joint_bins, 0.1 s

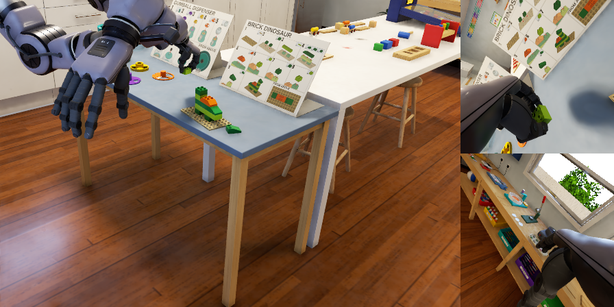R joints 40 -4 75 -51 -107 67, 574 -363 346, -3 -14 -99, 9 -99 14, 96, tips 15 -12 123, 26 105 124, 5 106 125, -16 106 122, -40 102 103. L joints -31 36 110 -7 -91 84, 214 541 118, -31 10 -95, -29 -96 0, 26, tips 15 -25 124, 22 -66 125, 5 -65 125, -11 -40 60, -27 -38 55. Torso joints 621. Base. Camera 1041 -899 677, -34 80 -49, 90 42 6

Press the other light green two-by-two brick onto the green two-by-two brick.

128 128 128 128 128 128 255 128 128 128 128 128 128 128 128 128 128 128 128 128 128 128 141 115 129 116 122 112 30 128 128 128 128 128 128 128 128 128 128 128 128 128 128 128 128 128 128 128
